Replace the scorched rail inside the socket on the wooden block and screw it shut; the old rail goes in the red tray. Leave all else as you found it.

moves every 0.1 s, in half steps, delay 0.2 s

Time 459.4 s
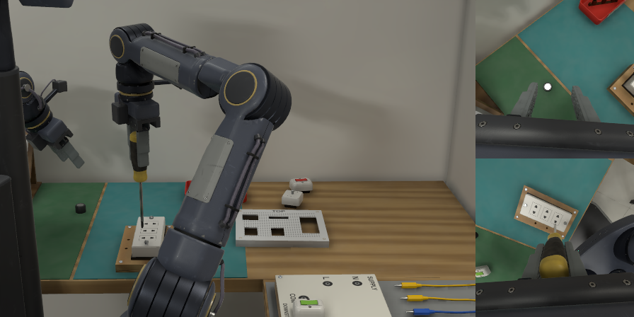C520 R450627586500600500559500419029e505578532 L406646639539584538570500429050e339578555

R500498484500444500500
R500498490500470500500
hold
hold
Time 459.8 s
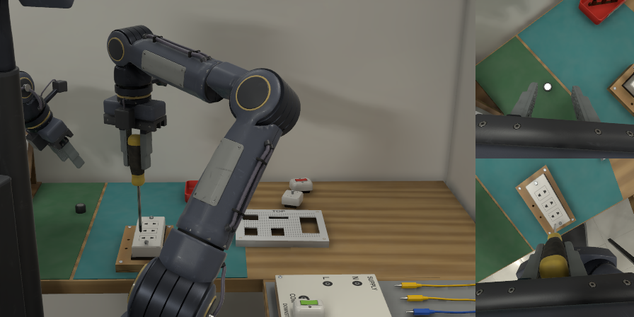C520 R450627582500600501591500460029e509581532 L406646639539584538570500429050e339578555

R501498498500500500500
hold
R501498498500502500500
R503500497500514500500
R507502494500530500500
R510506491500546500500
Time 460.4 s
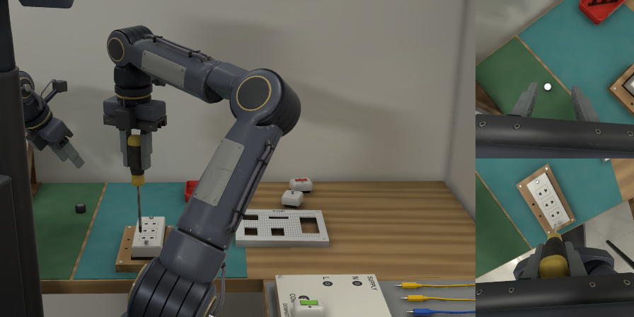C520 R450627582500600500592500461029e509581532 L406646639539584538570500429050e339578555

R514508488500558500500
R512506491502552500500
R508504492500538500500
R505506495500520500500
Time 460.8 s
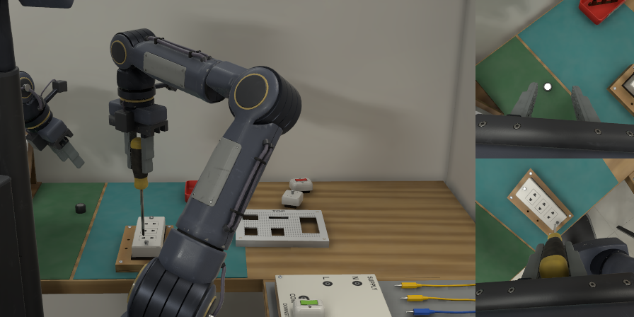C520 R452629581500600500575500434029e509578528 L406646639539584538570500429050e339578555

R503510497500514500500
R501510498500548500500
R500506498500588500500
R499502496502606500500
